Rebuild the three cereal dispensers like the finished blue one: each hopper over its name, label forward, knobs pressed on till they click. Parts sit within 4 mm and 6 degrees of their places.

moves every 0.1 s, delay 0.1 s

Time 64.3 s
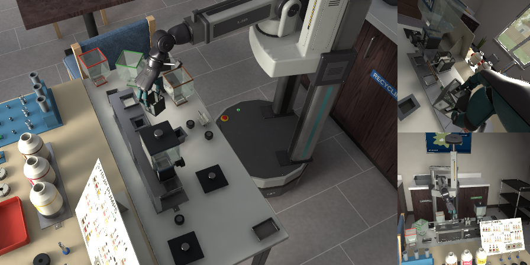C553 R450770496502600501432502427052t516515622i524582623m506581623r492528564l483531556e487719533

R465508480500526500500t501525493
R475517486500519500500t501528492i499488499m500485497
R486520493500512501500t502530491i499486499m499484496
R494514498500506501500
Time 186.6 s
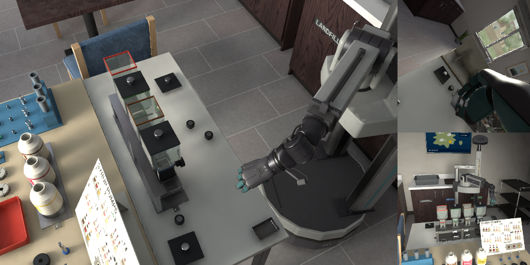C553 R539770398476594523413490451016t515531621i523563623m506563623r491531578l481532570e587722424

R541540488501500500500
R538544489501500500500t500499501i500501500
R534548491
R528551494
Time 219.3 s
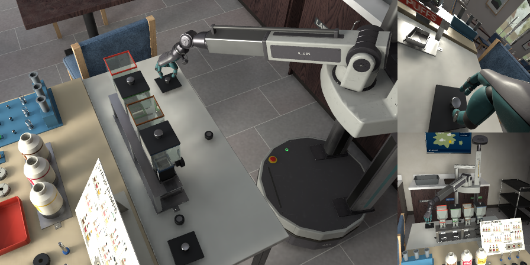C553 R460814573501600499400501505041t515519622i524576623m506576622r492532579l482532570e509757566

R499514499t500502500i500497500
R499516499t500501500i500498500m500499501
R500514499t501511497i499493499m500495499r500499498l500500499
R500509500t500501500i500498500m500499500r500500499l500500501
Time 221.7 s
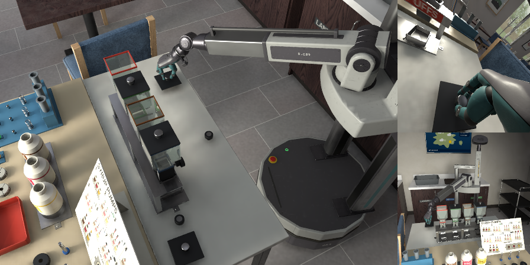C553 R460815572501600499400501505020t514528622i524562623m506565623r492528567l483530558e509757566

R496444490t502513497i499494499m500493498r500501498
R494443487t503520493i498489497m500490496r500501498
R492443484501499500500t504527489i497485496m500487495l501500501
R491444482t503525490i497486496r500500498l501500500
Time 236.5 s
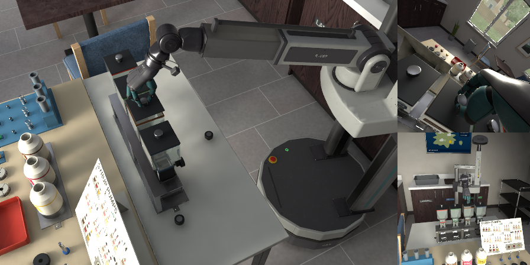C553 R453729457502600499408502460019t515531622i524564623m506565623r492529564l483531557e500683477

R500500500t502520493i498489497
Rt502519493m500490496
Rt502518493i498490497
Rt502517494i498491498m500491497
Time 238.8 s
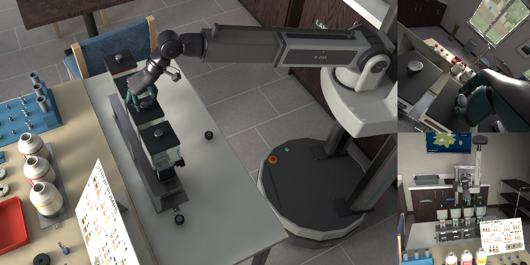C553 R453733456500600499409500459031t515524622i524570624m506571623r492529565l483531557e500687476

Rl500501509
Rr500501503l500501506
Rr499501503
Rr499501503
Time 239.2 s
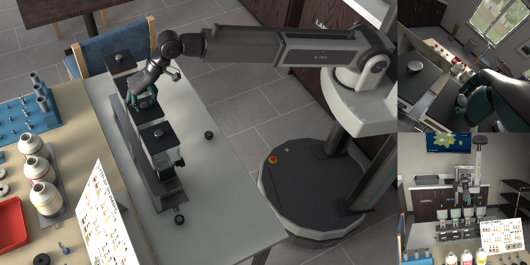C553 R453733456500600499409500459031t515524622i524571623m506571623r491530574l482531566e500687476

Rr499501503l500501502
Rr500501503l500501502
R500498501t500498500i500502500m500502500l500501502
R499489500r500500502l500501502
R498480498r500500501l500500503
R493481487t500496500i500504500m500504500
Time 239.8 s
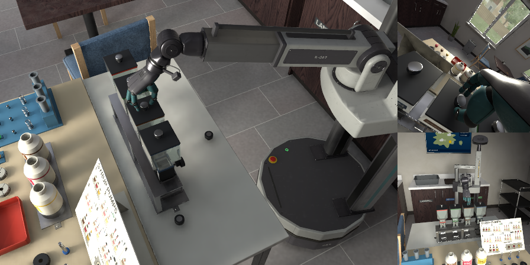C553 R453731455500600499409500459034t515523622i524572623m506572623r491531577l482533568e500686476

R488487474t500493500i499507500m500507500l500500501
R483494460t500493500i499507500m500507500
R481500451
R483506446i500502500
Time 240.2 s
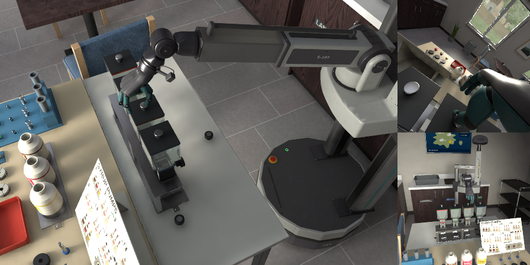C553 R447726442501600499409500459048t515516622i523579623m506580623r491531578l482532570e493680461

R486511446
R491517447
R495521448
R500526451
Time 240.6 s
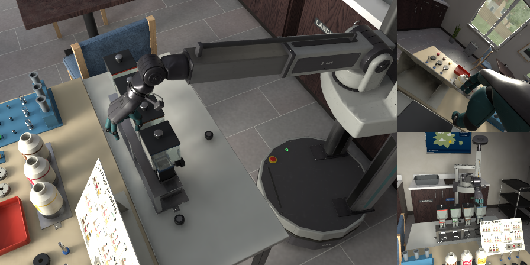C553 R442730421501600499409501459050t515515622i523580623m506581623r491531578l482532570e488684446

R505531454499502500500
R510534459499507501500
R514537465500511501500
R518540471500514500500
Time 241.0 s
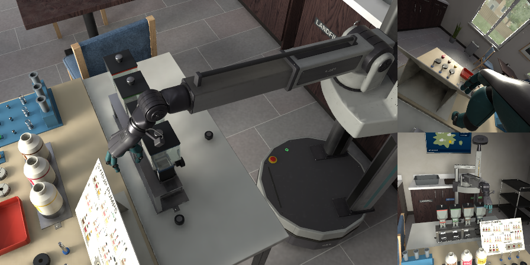C553 R445745399500600499406500465051t515515622i523580623m506581623r491531578l482532570e492699423

R521542477500516500500
R524544483500517500500
R526545487500518500500
R527545492500519500500
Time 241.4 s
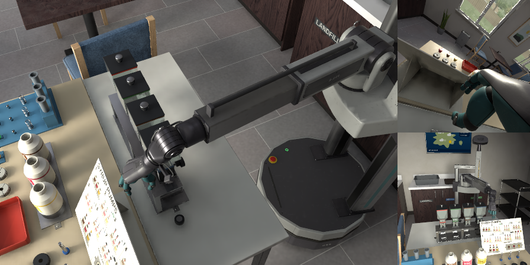C553 R453761390500600499401500486051t515515622i523580623m506581623r491531578l482532570e501711412

R527545496500520500500
R527546501500521500500
R528548504500521499500
R527548507500521499500
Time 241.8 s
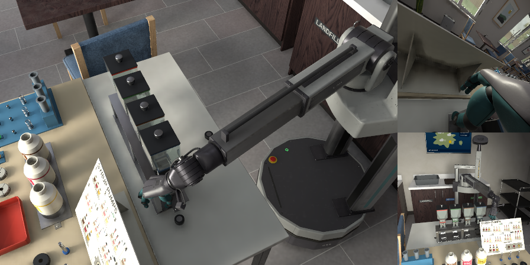C553 R467784388500600499402500519051t515515622i523580623m506581623r491531578l482532570e515733402

R525548510501522499500
R522548511501521499500
R518546511501519500500
R511539508500513500500
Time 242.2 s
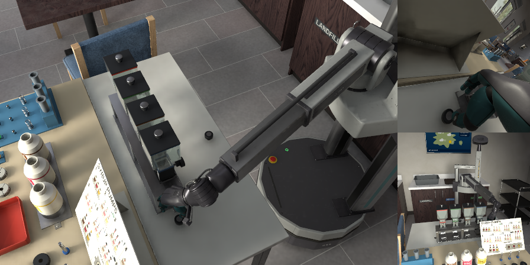C553 R477805392500600499413500549051t515515622i523580623m506581623r491531578l482532570e522751398

R505530504500506499500
R502517502500502499500
R500505501
hold
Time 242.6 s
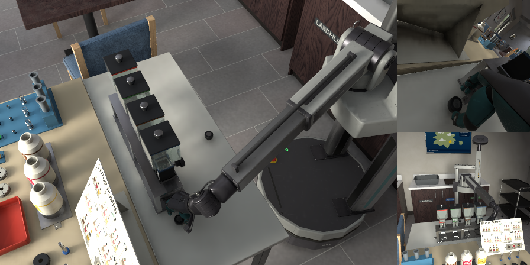C553 R480815394500600499417500556051t515515622i523580623m506581623r491531578l482532570e522758398

hold
R500507502
R500515502t500503500i500497500m500498500
R500518502501500500500t500505499
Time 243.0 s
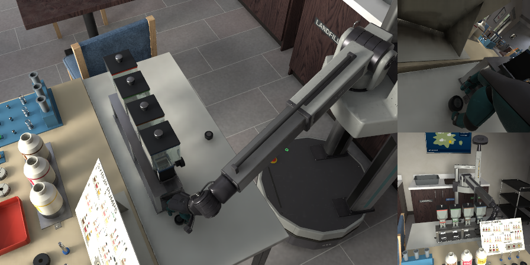C553 R480819394500600499417501556050t515515622i523580623m506580623r491531578l482532570e522761398

R500514501t501515497i500492500m500493498r500499497l501499498
R500508501t500501500i500499500m500498500r500500499l501500501
Rt501506499i500496500m500494499r500500498l501500500
R499500501t500494501i500502500m500502500r500500501l500501502
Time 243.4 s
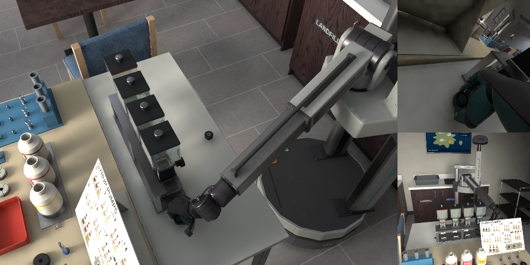C553 R480823395500600500417500556035t515524621i523574623m506574622r491531577l482532569e522765398

Rt500497501i500499500m500500501
Rt500500501i500497500m500497501
Rt500504500
Rt500505500i500496500m500494500
Rt500504500i500496500
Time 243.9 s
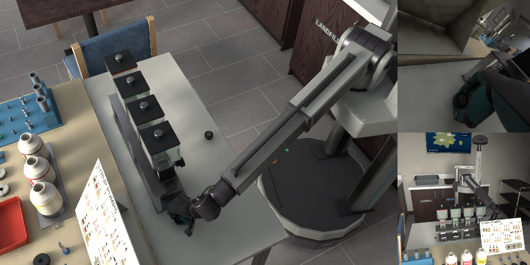C553 R480823395500600500417500556032t515523622i523571623m506571623r491531579l482533570e522765398

Rt500508498m500495498r500500499l501500500
Rt502525491i499489498m499488495r500499496l501499497
Rt504538482i498481495m499480492l501499496
Rt504535484m499481492r500499496l502499496
Rt504534485i498481495m500480492r500499496l502500496
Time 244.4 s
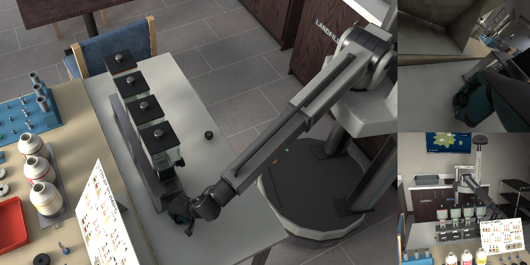C553 R480823394500600500417500556028t515526621i524570623m506570623r492530576l482532568e522765398

Rt503531487i498483496m500482493r500499496l501500496
Rt503527489i498485496m500484494r500499496l501499496
Rt502523492i498488497m499487496r500499496l500499496
R500498500499500500500t502517495i498491498m499490497r500499496l501500496
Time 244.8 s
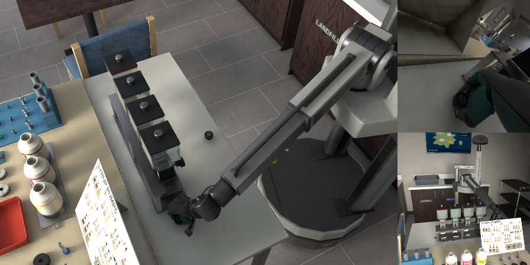C553 R480823395500600500417500556028t515526622i524570623m507570623r492529571l484531562e522765398

R501486501497500500500t501515496i498492499m499491498r500499496
R503472501495501501500t501514496i499493499r500499496l500500498
R513464502488504502500t501516496i499492499r500500496l500500498
R524464502481506502500
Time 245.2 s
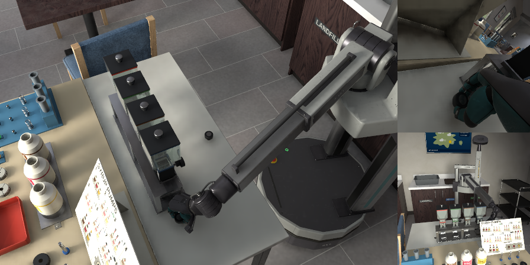C553 R481815394499600494418502557029t515525622i524570623m506570623r492528567l483531558e526755402

R533475508476509500500
R538489515474513497500t501515495i499493498m500492497r500501497
R534499524473516496500t501513496i499494499
R525503532473518495500m500493498
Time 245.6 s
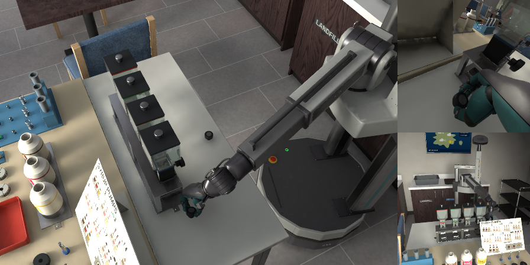C553 R496806397495592460428525565029t515525622i524570623m506570623r492529565l483531556e540748420

R515503538474521494500t501517495i499492499m500491497l500500501
R507501542476523494500t502521493i499489498m500489496
R500500545477523495500i499490498
R495497546478524496500t502519494m500490497
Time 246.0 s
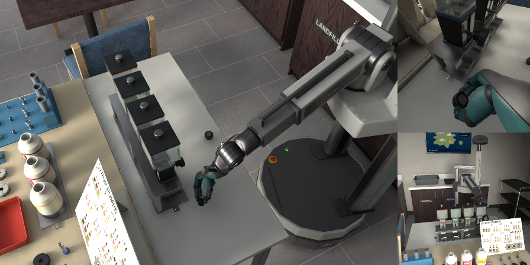C553 R501806412484572432453555569029t516525622i524570623m506569623r492529564l483531556e545749444

R490494547479524497500i499491498
R487493547480524498500
R484491547481525499500
R482489546481525499500
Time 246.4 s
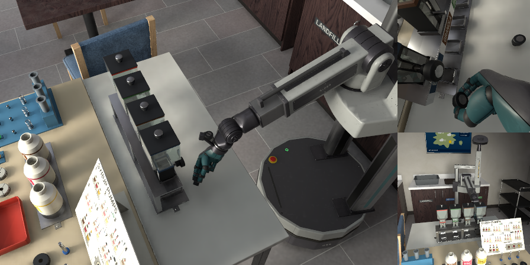C553 R496802432459549423479577560029t516525622i524570623m506570623r492529564l483531556e547750465

R481487545480525500500t501520493i498490498m499489496
R479486544479525501500
R478485543479525501500
R478485540479525501500t502522493i499489498
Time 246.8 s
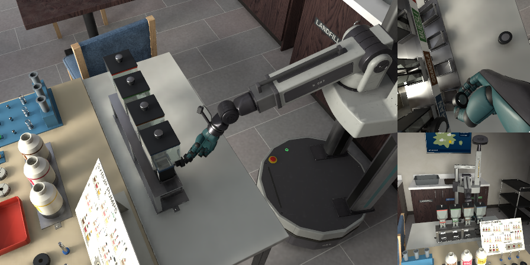C553 R486796451431526432498593538029t515525622i523570623m506569623r492529564l483531556e546750480

R479485535478524502500t502522492m500488496
R481486529479522503500i499488498
R484490518485515502500
R487494507491509501500t502521493i498489498m500489496
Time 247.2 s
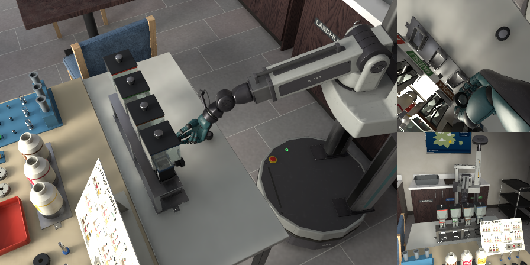C553 R477789466412506454503600507029t516526622i524570623m506569623r492529564l483531556e545750488

R492497502t501519494
Rt501518495i499490498m500490497
Rt501517495i499491498m500491497
R499500500499500500500t501516495i499492498m500492497
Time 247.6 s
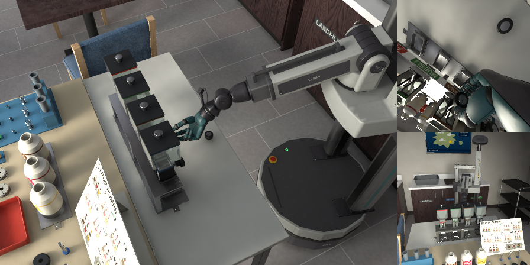C553 R475787467409504458503600502029t515525622i523570623m506569623r492529564l483531556e543750488

Rt501515496
Rt501517494m500491497
Rt502522493i499489498m500489497
Rt502525491i499487498m500487496
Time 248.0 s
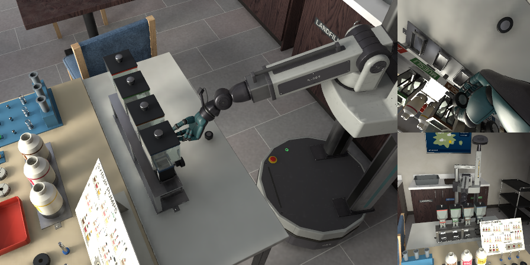C553 R474787467409503458503600501029t515525622i523570623m506569623r492529564l483531556e543750488

R498501500500499501500t502527490i498486497m500486495
R494503499499498502500t502525491
R491503498499498502500t502523492i498488497m500488496
R491501497t502521493i499490498m500489496
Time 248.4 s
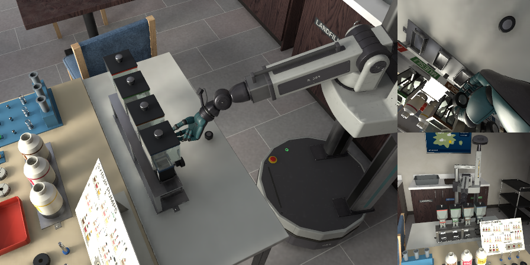C553 R473788466410501456501600500029t515525622i523569623m506569623r492529564l483531556e542751488

R493500498t501520494m500490497
R496500499t501519494i499491498
hold
Rt501518494m500490497
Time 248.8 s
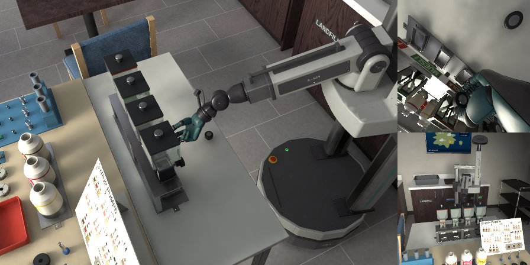C553 R471788465410501456501600500029t515525622i523570623m506570623r492529564l483531556e540752488

Rt501519494i499490498
R500500501t502523492i499488498m500488496
R504500503t502525491i498487497m500487495
R505500504
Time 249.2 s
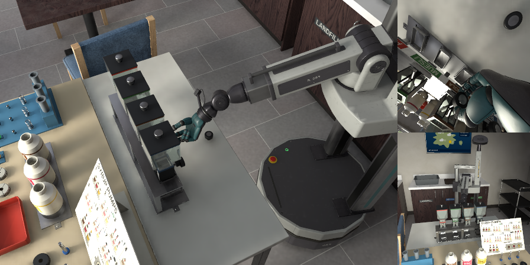C553 R472788466410501456501600500029t515526622i524570623m507570623r492529564l483531556e541751488

R503500502t502524491
R501500501t502524492i499488498m499488496
hold
Rt502523492i499489498
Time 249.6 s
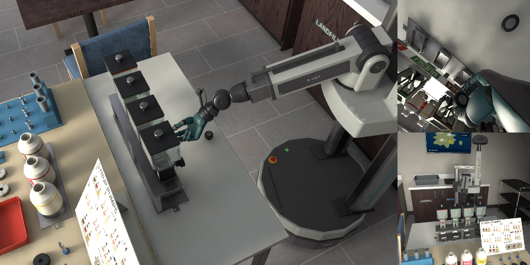C553 R473788466410501456501600500029t515525622i524569623m506569623r492529564l483531556e542751489

R497500499t502520494i498490498m500490497
R492500497t501517495i498491498m500491497
R491500497t501516495i499492498m500492497
R494500498t501515496i499493499m500492498
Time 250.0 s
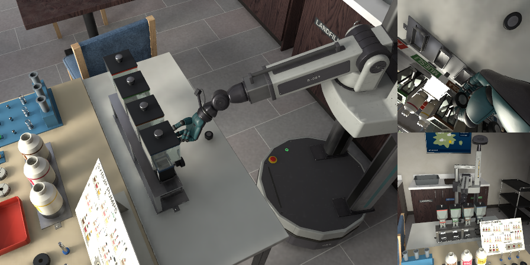C553 R471788465410501456501600500029t515525622i523570623m506569623r492529564l483531556e540751488

R497501499t501517495i499492498
Rt502524492i498488497m500488496
Ri498487497
Rt502525491m500487495
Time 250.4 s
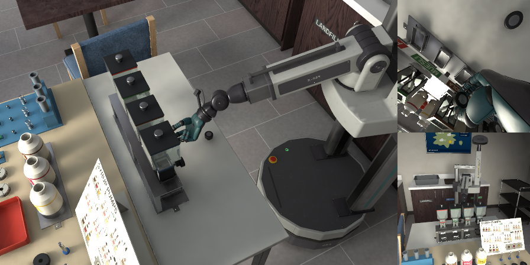C553 R471788465410501456501600500029t515525622i523570623m506569623r492529564l483531556e540752488

R499500501t503529489i498485497m500485495
R504500503
R506501503
Rt502526490i499486497m499486495
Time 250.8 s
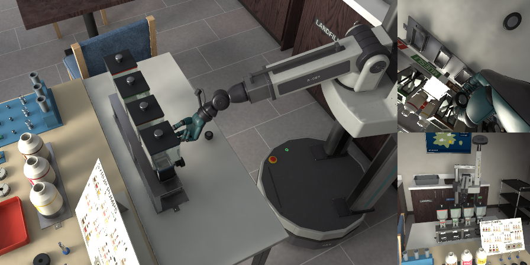C553 R473788466410501456501600500029t515526622i523570623m507569623r492529564l483531556e542751489

Rt502523492i499488497m499488496
R499500501t502519494i499490498m500490497
Rt501517495i499491498m500491497
Rt501516495
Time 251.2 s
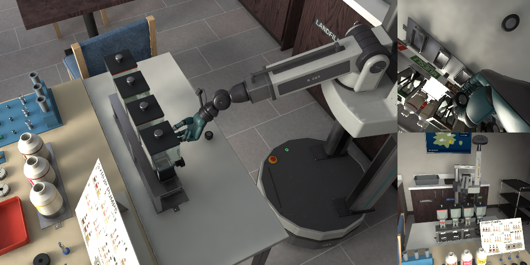C553 R473788466410501456501600500029t515525622i524570623m506570623r492529564l483531556e542751489

Ri499492498
R497500499500500499500
R494499498500501499500t502519494i498490498m500490497
R493500497t502523492i498488498m500488496
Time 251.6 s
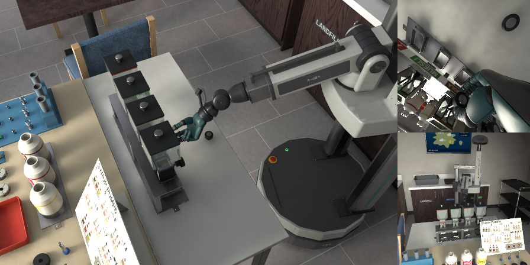C553 R472788466410501456501600500029t515525622i524570622m506570623r492529564l483531556e542751489

R494501497t502525491i498486497m500486495
R495500499
Ri498487497m499487495
R496501499t502524491
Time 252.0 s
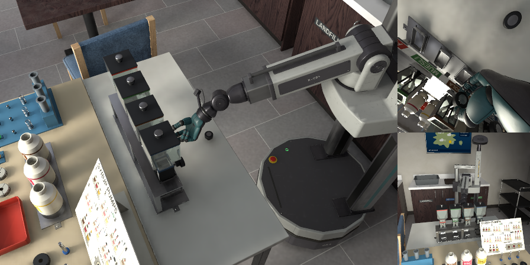C553 R471788465410501457501600500029t515525622i523569623m506569623r492529564l483531556e540751488

hold
hold
R501501501t502527490i499486497m500487496
R505501503t502528490
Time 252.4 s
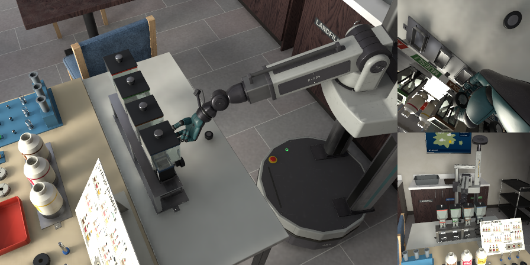C553 R472788465410501457501600500029t515525621i523569623m506569623r492529564l483531556e541751488

R504501503m500486495
Rt503525491m500486495
R500500501t502523492i498487497m500487495
Rt502520493i498489498m500489496
R499500500t502518494i498490498m500490497
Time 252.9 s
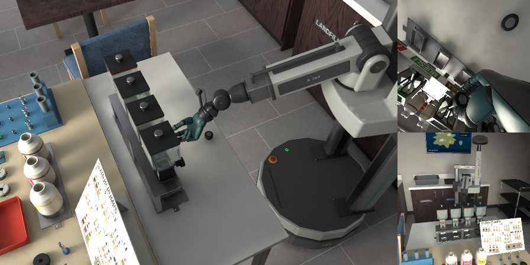C553 R473788466410501457501600500029t515526622i524570623m506570623r492529564l483531556e542751488

R496499497500501499500
R493498496t501517495i499490498
R495499497
R498500499
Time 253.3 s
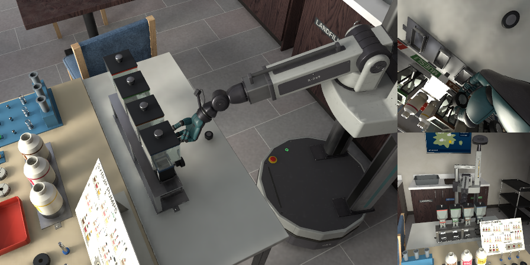C553 R471788465409502458502600500029t515525622i524570623m507570623r492529564l483531556e540750487

Rt501519494
hold
R499500500
R496500499t502520493i498489498m500489496
R494500498
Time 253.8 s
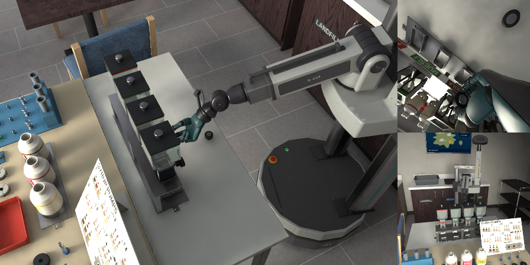C553 R471788465409502458502600500029t515525622i524570623m507570623r492529564l483531556e540750487

R492500497
R493500497t502521493
R495500498
R497500499t502522493
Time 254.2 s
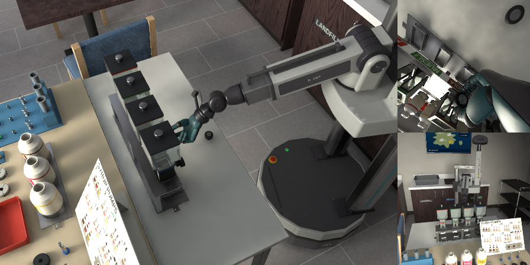C553 R469788464409502458502600500029t515525622i523570623m507569623r492529564l483531556e538751486

R499500501t502523492i499488497m499488496
R501500502
R504500503
R505500503t502524492i498487498m500487496
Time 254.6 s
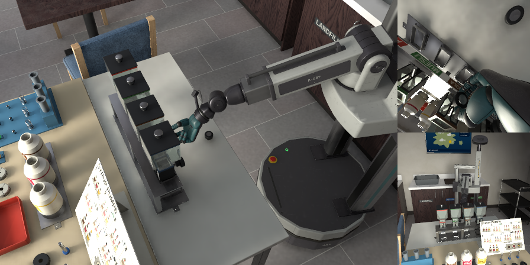C553 R469787464409502458502600500029t515525622i524570623m506569623r492529564l483531556e538750486

R504500502t503526490i498486497m500486495
hold
Rt502522492i498488497m499488496
Rt502520494i499490498m499489497
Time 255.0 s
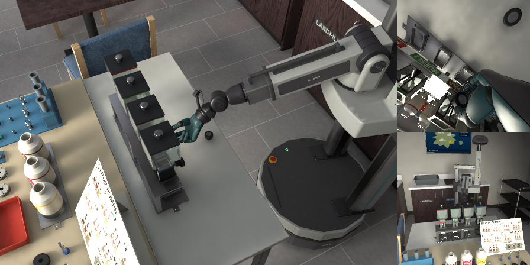C553 R470788464409502458502600500029t516526622i523570623m506570623r492529564l483531556e540750486

R501500502t501517495i499491498m500491497
R499500501t501516495
R497500499t501512497i499494499m500493498
Rt500504499i500498500m500498500r500500499
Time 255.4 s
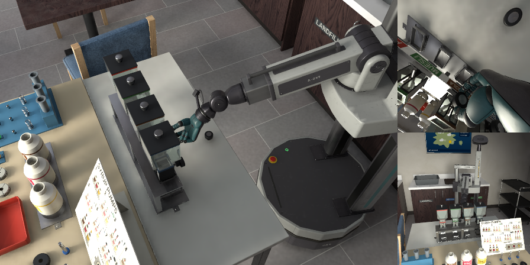C553 R470788464409502458502600500029t515525622i524570623m507570623r492529564l483531556e539751486

R498500500t500501500i500501500m499500500r500500501l499500500
Rt500499500m500501500r499500500l499500500
Ri500501500r500500499l501500500
Rt500499500m500501500r500500499l501500500
Rt500497500i500503500m500503500
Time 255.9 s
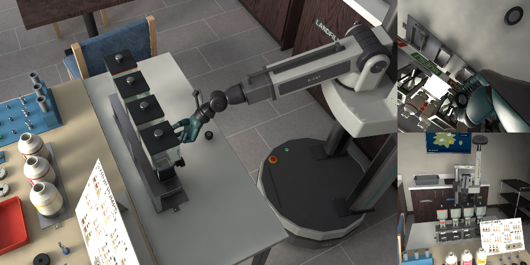C553 R470787464409502458502600500033t515523622i524572623m506572624r492529564l483531556e539751486

Rt500495500i500505500m500506499r500500503l500500502
Rt500496500m500504499l500500508
Rt500498500i500502500m500501499r499501509l500499508
Ri500499500m500499500l500501509
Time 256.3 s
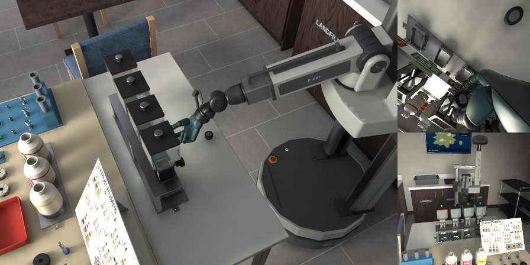C553 R470787464409502458502600500042t515519622i524577623m506577623r492529568l482531561e539751486

Rl500501504
Rr500501503l500501502
Rr500501503l500501502
Rr500501503
R501500502501500499500t500499500i500502500m500502500l500501504
R510500506501500498500t500498500i500503500m500503500
